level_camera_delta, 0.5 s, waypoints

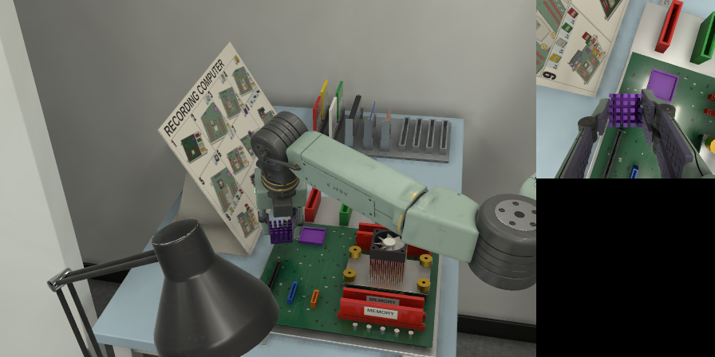R -16 724 971, -3 93 37, 100 1 6, 39. Base. Camera 809, -3 54 84, 100 5 0

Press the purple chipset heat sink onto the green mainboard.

R559516539500536500488 B500500500
